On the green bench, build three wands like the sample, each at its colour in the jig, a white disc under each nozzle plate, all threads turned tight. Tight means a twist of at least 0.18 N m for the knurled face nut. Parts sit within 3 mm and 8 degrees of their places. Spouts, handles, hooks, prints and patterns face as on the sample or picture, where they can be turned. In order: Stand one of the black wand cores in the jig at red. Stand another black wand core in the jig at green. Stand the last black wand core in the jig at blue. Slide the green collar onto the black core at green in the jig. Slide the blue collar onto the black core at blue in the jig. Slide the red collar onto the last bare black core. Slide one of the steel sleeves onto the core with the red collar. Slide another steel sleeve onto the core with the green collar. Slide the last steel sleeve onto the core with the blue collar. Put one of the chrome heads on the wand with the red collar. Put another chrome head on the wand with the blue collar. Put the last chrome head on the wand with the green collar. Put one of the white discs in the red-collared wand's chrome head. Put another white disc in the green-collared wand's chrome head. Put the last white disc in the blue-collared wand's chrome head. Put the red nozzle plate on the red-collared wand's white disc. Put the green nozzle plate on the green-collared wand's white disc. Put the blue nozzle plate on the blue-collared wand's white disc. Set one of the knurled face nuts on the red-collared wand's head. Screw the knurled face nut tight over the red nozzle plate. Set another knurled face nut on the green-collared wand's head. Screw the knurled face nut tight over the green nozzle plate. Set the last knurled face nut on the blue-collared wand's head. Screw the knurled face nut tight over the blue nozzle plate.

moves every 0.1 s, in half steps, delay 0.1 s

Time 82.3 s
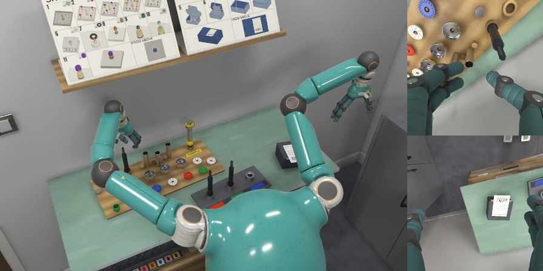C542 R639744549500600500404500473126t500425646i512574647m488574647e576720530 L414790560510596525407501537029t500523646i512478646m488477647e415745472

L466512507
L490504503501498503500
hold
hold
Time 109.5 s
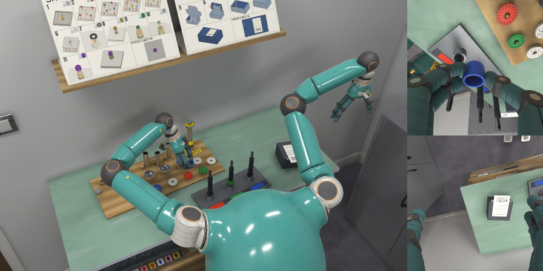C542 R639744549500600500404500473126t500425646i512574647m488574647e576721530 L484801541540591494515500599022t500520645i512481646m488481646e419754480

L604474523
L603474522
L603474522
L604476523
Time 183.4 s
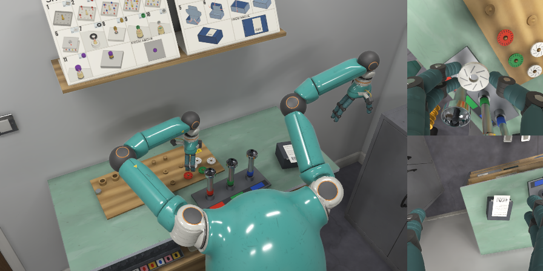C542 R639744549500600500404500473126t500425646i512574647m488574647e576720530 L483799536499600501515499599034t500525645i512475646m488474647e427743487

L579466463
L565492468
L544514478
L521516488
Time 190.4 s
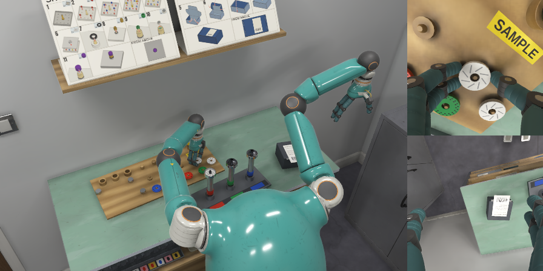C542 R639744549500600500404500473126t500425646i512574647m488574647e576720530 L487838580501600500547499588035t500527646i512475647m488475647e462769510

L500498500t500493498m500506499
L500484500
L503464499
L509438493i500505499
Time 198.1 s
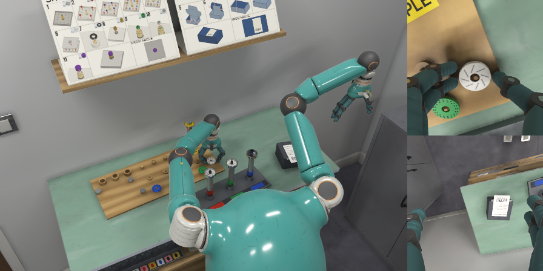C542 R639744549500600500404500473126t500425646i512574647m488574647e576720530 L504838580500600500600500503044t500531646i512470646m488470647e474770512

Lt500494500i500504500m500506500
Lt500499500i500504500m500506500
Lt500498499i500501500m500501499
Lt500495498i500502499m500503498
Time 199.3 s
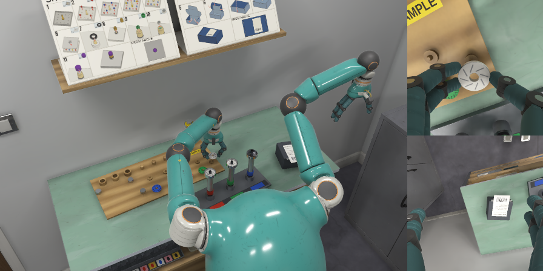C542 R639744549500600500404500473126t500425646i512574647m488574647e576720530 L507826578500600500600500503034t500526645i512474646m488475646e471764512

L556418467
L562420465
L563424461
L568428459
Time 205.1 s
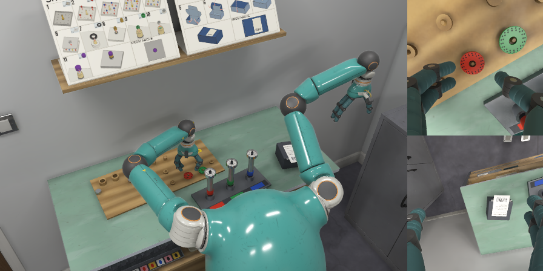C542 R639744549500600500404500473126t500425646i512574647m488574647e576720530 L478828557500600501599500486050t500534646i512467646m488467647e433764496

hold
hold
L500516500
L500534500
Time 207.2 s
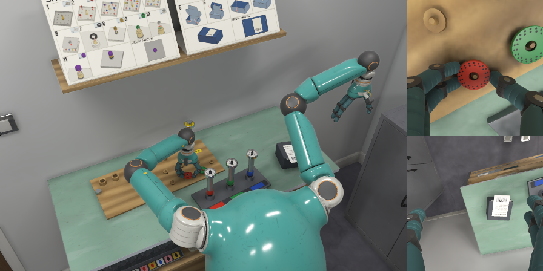C542 R639744549500600500404500473126t500425646i512574647m488574647e576720530 L477838557500600501599500486035t500526646i512473647m488474647e434769496

L500474500
L501448498i500505499
L505424493
L512408485
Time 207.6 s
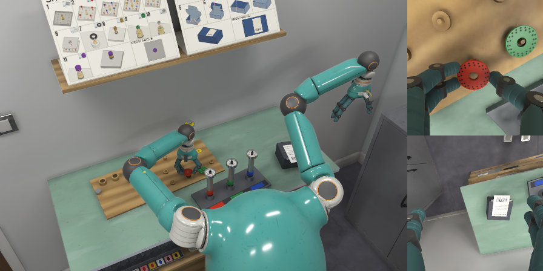C542 R639744549500600500404500473126t500425646i512574647m488574647e576720530 L478832557500600501599500486035t500526646i512473647m488474646e433766496

L521402476
L529402466
L537406456e500444494
L542418447t500493498i500506499
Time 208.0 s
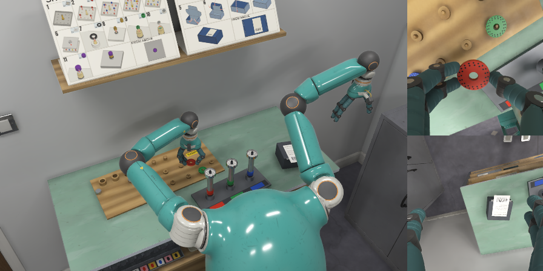C542 R639744549500600500404500473126t500425646i512574647m488574647e576720530 L482811551500600501599500486035t500526646i512473647m488474646e432756495

L549424441t500492498
L556438433i500507499m500506499
L561450426t500491497i500507498
L557476431m500507498
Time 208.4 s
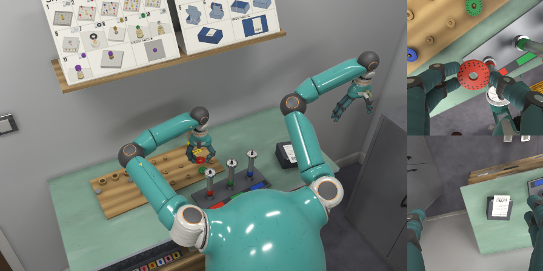C542 R639744549500600500404500473126t500425646i512574647m488574647e576720530 L492795539500600501599500485035t500526646i512473647m488474646e433746493

L544510448
L527524467
hold
hold
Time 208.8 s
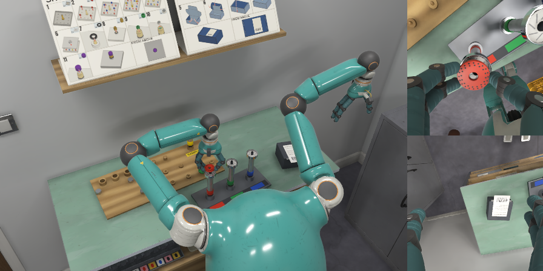C542 R639744549500600500404500473126t500425646i512574647m488574647e576720530 L502794527500600501599500486034t500525645i512474646m488474646e434745494

L500500500
hold
L500502500
L503506499
L503510499
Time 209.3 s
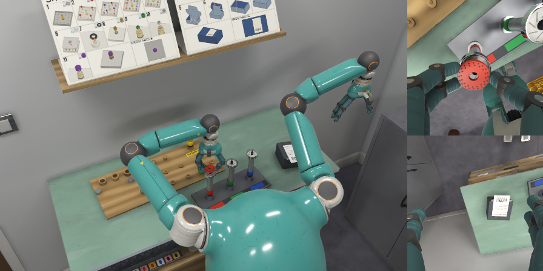C542 R639744549500600500404500473126t500425646i512574647m488574647e576720530 L502795526500600501599500486034t500525645i512474646m488474646e434745494

L502510501502500501500
L500510500
L500510500
L500508500
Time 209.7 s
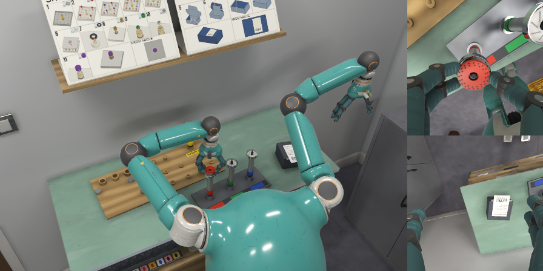C542 R639744549500600500404500473126t500425646i512574647m488574647e576720530 L502797526500600502599500486034t500525645i512474646m488474646e434746495

hold
L500500500
hold
hold
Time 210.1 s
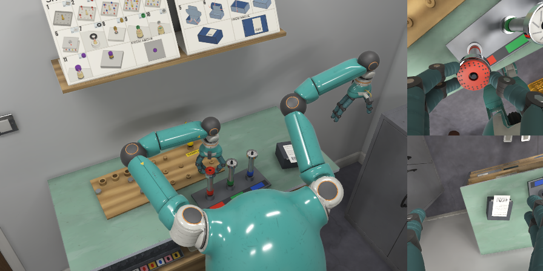C542 R639744549500600500404500473126t500425646i512574647m488574647e576720530 L502797526500600502599500486034t500525645i512474646m488474646e434746495

hold
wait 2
Lt500495499i500504499m500503500
Lt500499500i500501500m500501500
Lt500501500i500499500m500499500
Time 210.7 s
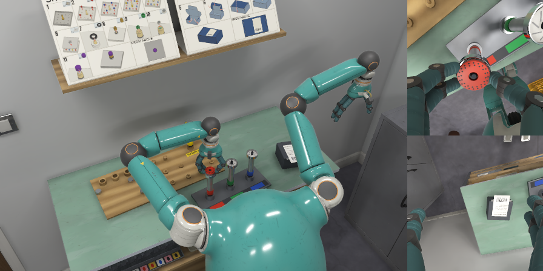C542 R639744549500600500404500473126t500425646i512574647m488574647e576720530 L502797526500600502599500486035t500526645i512473646m488474646e434746495

Lt500503500i500497500m500497500
Lt500504500i500496500m500496500
Lt500507500i500494500m500494500
Li500496500m500496500
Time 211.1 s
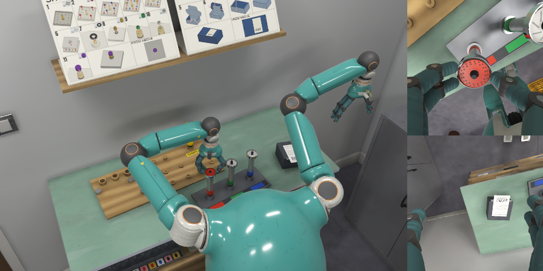C542 R639744549500600500404500473126t500425646i512574647m488574647e576720530 L502797526500600501599500486041t500529646i512471647m488471646e434746495

hold
Lm500499500
hold
L498490506
L496472516
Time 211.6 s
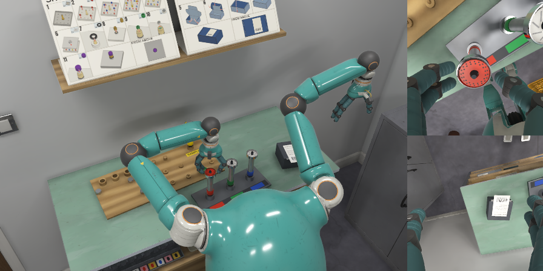C542 R639744549500600500404500473126t500425646i512574647m488574647e576720530 L502797526500600502599500486050t500534646i512467647m488467646e434746495

L493478536
L488514564
L482548579
L482566581
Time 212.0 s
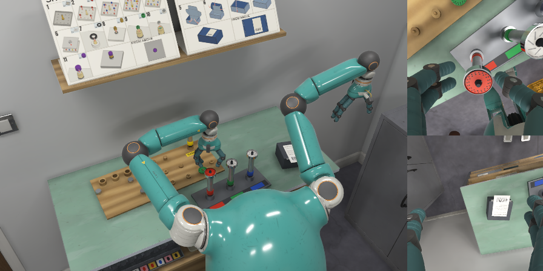C542 R639744549500600500404500473126t500425646i512574647m488574647e576720530 L501795534500600501599500486050t500534646i512467647m488467646e436746496

L483572577500500500500
L484576573
L486576569
L486580567
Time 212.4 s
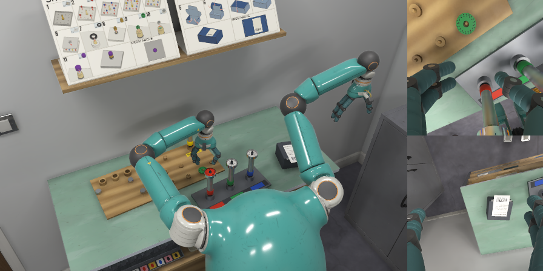C542 R639744549500600500404500473126t500425646i512574647m488574647e576720530 L497810551500600500599500486050t500534646i512467647m488467646e441756501

L488576557500500500500
L490566545
L494548530
L498522512
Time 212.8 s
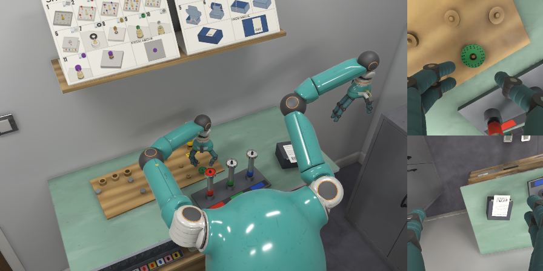C542 R639744549500600500404500473126t500425646i512574647m488574647e576720530 L494826564500600499599500486050t500534646i512467647m488467646e448764505

hold
hold
L500500500
L500502500
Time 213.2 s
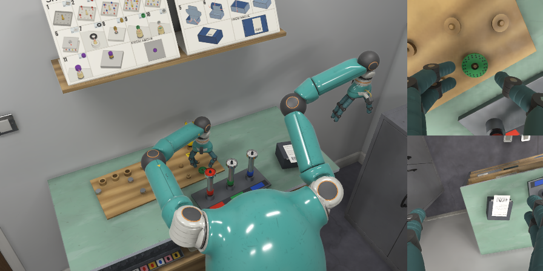C542 R639744549500600500404500473126t500425646i512574647m488574647e576720530 L494829565500600500599500486050t500534646i512467647m488467646e449766506

L500516500
L500530500
L502538501
L502536501
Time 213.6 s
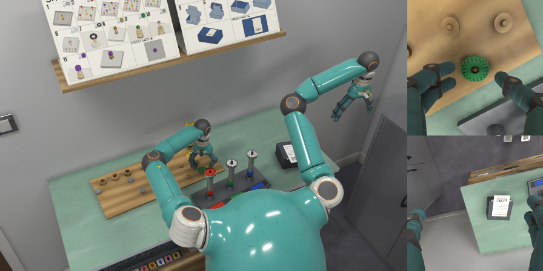C542 R639744549500600500404500473126t500425646i512574647m488574647e576720530 L494832565500600500599500486050t500534646i512467647m488467646e449768506

L500524500
hold
hold
hold
Lt500495500i500505500m500505500
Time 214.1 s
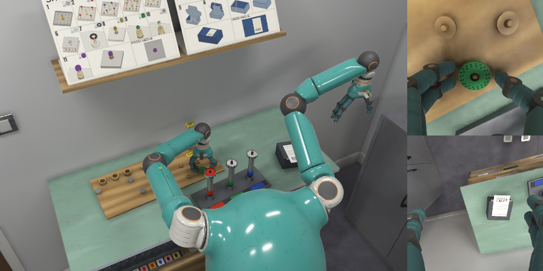C542 R639744549500600500404500473126t500425646i512574647m488574647e576720530 L494838565500600500599500486050t500534646i512467647m488467646e450770506

hold
Lt500495500i500505500
Lt500495500i500505500m500505500
Lt500495500i500505500
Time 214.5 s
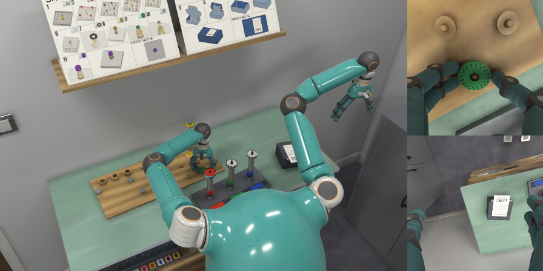C542 R639744549500600500404500473126t500425646i512574647m488574647e576720530 L494838565500600500599500486040t500529646i512472647m488472646e450770506

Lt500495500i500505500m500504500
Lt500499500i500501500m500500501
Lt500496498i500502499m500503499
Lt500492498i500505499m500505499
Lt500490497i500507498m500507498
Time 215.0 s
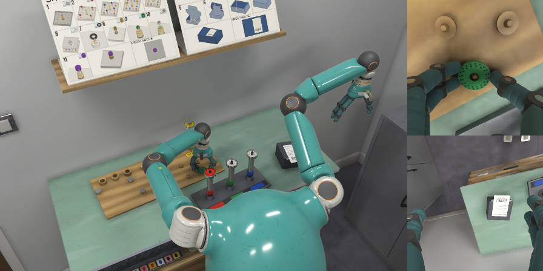C542 R639744549500600500404500473126t500425646i512574647m488574647e576720530 L494838565500600500599500486036t500527646i512474647m488473647e450770506

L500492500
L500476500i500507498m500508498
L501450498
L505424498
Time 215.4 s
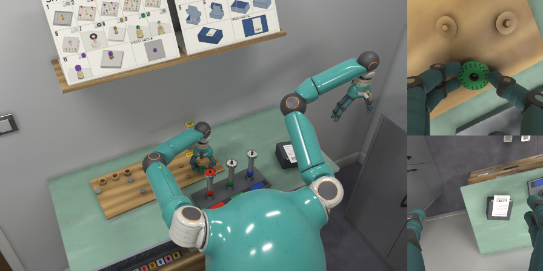C542 R639744549500600500404500473126t500425646i512574647m488574647e576720530 L494836565500600500599500486034t500526645i512475646m488474647e450769506

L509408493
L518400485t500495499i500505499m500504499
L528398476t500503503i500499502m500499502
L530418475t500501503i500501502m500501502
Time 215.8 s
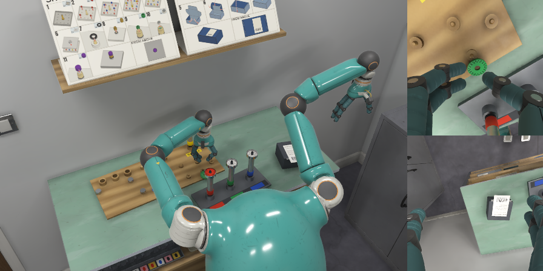C542 R639744549500600500404500473126t500425646i512574647m488574647e576720530 L496816563500600500599500486019t500517643i512481645m488481645e449759505

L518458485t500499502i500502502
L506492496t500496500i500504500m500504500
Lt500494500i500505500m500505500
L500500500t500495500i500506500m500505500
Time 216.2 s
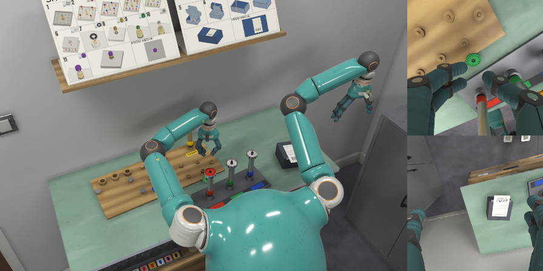C542 R639744549500600500404500473126t500425646i512574647m488574647e576720530 L500806560500600500599500486017t500517646i512483647m488482647e449754505

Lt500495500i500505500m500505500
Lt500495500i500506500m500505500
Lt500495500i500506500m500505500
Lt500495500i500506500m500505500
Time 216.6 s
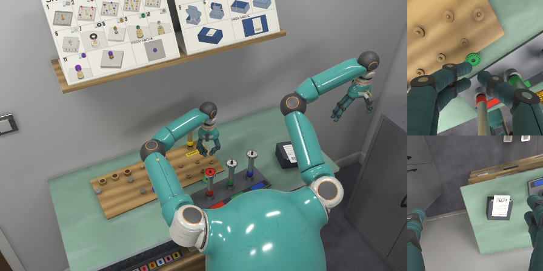C542 R639744549500600500404500473126t500425646i512574647m488574647e576720530 L500806560500600500599500486005t500511646i512489647m488488647e449754505

Li500504500
Lt500509504i500491503m500492503
Lt500530507i500473506m500472505
Lt500549505i500453504m500455504
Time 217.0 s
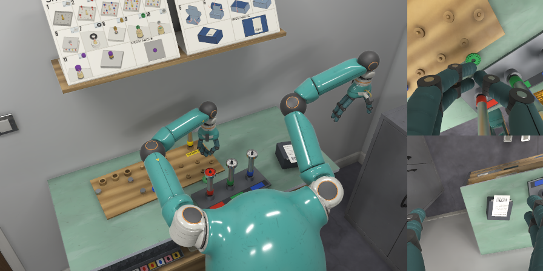C542 R639744549500600500404500473126t500425646i512574647m488574647e576720530 L500806560500600500599500486000t500508647i512492648m488491647e449754505

Lt500554497i500450499m500452500
Lt500534495m500468497
Lt500522494i500475494m500475494
Lt500511496i500486495
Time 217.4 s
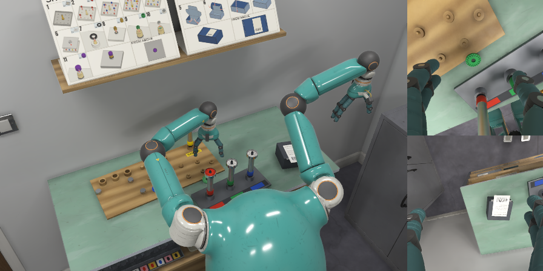C542 R639744549500600500404500473126t500425646i512574647m488574647e576720530 L500806560500600500599500486106t500564649i512440651m488441651e449754505

Li500491497m500490497
L498502499502498501500t500498499i500502499m500502499
L496514492506494502500t500489500i500511500m500511500
L495532485509488503500t500487500i500511500
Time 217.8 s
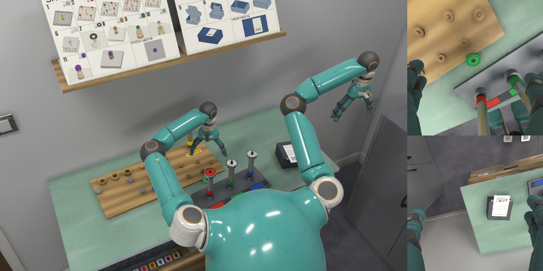C542 R639744549500600500404500473126t500425646i512574647m488574647e576720530 L500806560500600501599500486126t500573646i512428647m488428647e449754505

L494558481512480507500t500489499i500510499m500510499
L495580479516476508500t500493499i500510499m500510499
L497590480516476508500t500495500i500511500m500511500
L496588482516478510500t500495500i500512500m500512500
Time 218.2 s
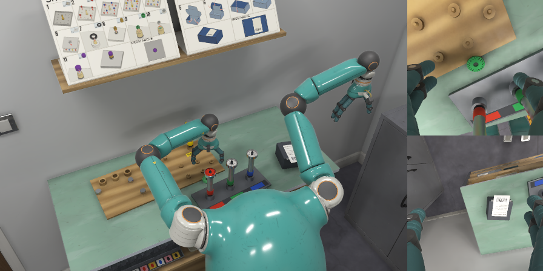C542 R639744549500600500404500473126t500425646i512574647m488574647e576720530 L499818556495599510600505500099t500559646i512443647m488443647e444759503

L498576487512480509500t500494500i500512497m500512497
L499556491511486506500t500493500i500512493m500512493
L499528496505492504500t500492500i500513486m500513486
L501508498t500491497i500510487m500510487
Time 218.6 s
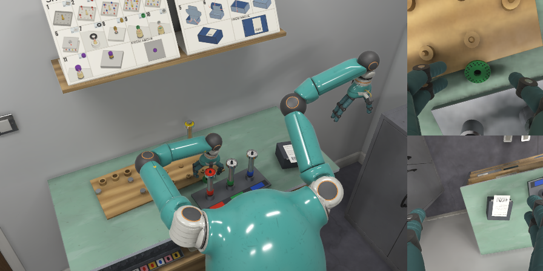C542 R639744549500600500404500473126t500425646i512574647m488574647e576720530 L498833554488598517599510514080t500553646i512456645m488456645e444766503

Lt500491494i500503493m500503493
Lt500491490i500502496m500502496
Lt500491490i500501499
Lt500496494i500501499m500501499
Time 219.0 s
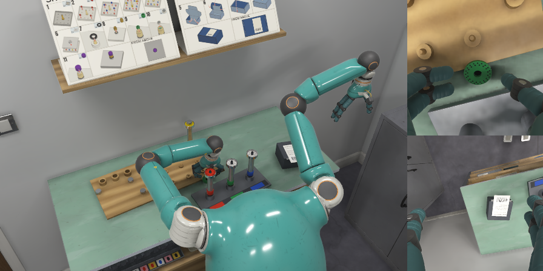C542 R639744549500600500404500473126t500425646i512574647m488574647e576720530 L498835553486597518598511516056t500540640i512468632m488467632e444767503

Lt500498496
Lt500498496
L500508500500504500500t500498499i500501500m500501500
L499518502499508502500t500498501i500503499m500503499
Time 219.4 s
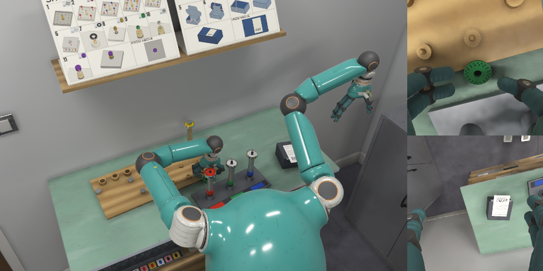C542 R639744549500600500404500473126t500425646i512574647m488574647e576720530 L498835553486597518598511516050t500535633i512469631m488469631e444767503

L499524502499508502500t500499499i500500499m500499500
L499526502i500499500m500499500
L500524500500502500500
L500522500t500500499
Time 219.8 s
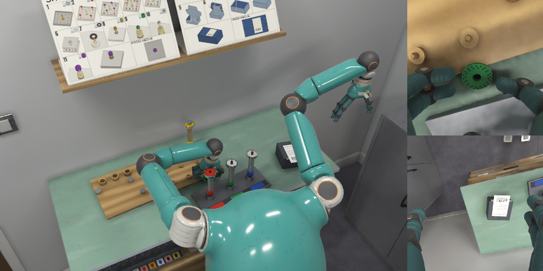C542 R639744549500600500404500473126t500425646i512574647m488574647e576720530 L498839554486597518599512512047t500533631i512469630m488469630e445769503

L500518500
L500514500
L500508500
hold
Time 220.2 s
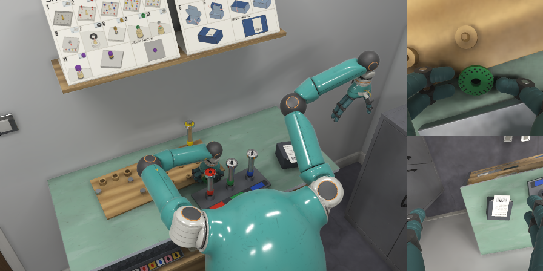C542 R639744549500600500404500473126t500425646i512574647m488574647e576720530 L498843554486597518599512511047t500533630i512469631m488469630e445771503

hold
Lt500496500i500505500m500505500
hold
Lm500505500
Lt500495499i500505500m500505500
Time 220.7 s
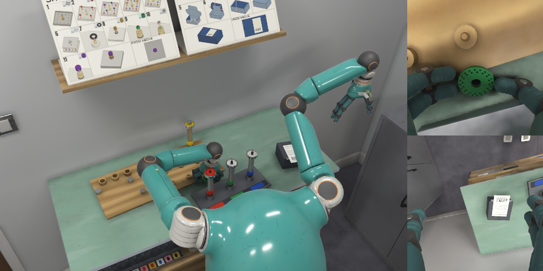C542 R639744549500600500404500473126t500425646i512574647m488574647e576720530 L498844554486597518599512511042t500530630i512471630m488472630e445771503

Li500505500m500505500
Lt500501500m500500501
Li500505501m500499500
Lt500499499i500500501m500502499
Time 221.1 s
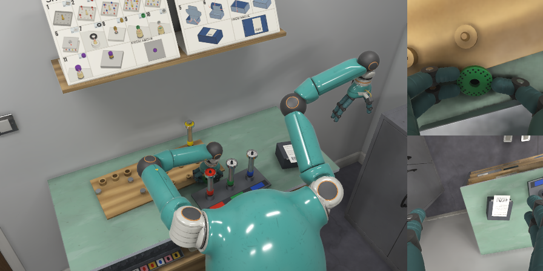C542 R639744549500600500404500473126t500425646i512574647m488574647e576720530 L498844554486597518599512511036t500528630i512475630m488475631e445771503

Lt500496499i500501500m500504499
hold
L500500500t500496499i500502499
L500492500t500496499m500503499
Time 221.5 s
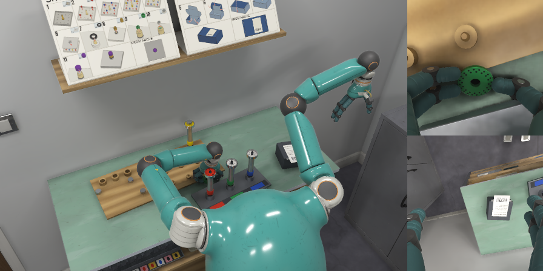C542 R639744549500600500404500473126t500425646i512574647m488574647e576720530 L498844554486597518599512511035t500528629i512476630m488476631e445771503

L500480500
L500470500m500504499
L500456500i500502500
L503430499
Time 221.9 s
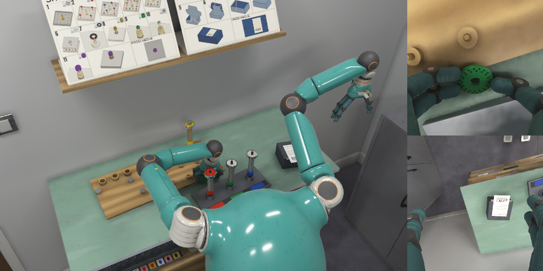C542 R639744549500600500404500473126t500425646i512574647m488574647e576720530 L498840554486597519599512511034t500527630i512476630m488476631e444769503

L504406499498500499500i500502500
L510398497494500498500
L515396493493500495500
L521396488491500495500
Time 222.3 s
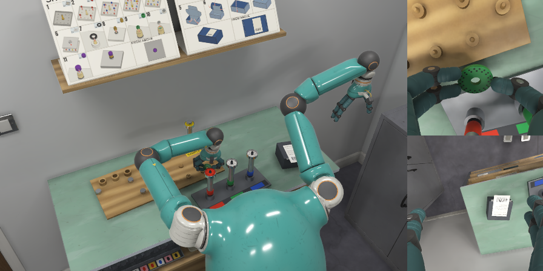C542 R639744549500600500404500473126t500425646i512574647m488574647e576720530 L499824553487598518599511511033t500527630i512477630m488476631e444760503

L529400485489500494500
L544408480488500493500
L559424472484500490500
L575452463481500489500
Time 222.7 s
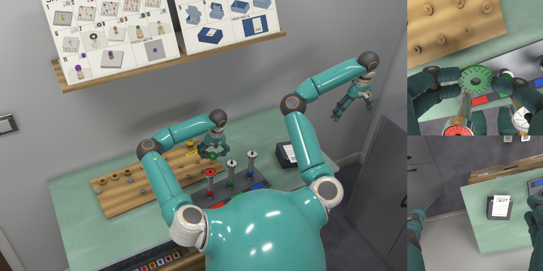C542 R639744549500600500404500473126t500425646i512574647m488574647e576720530 L506800549492599510599507510033t500527630i512477630m488476631e448749504

L578484460481500489500
L565516468486500491500
L544528478490498492500
L519520488
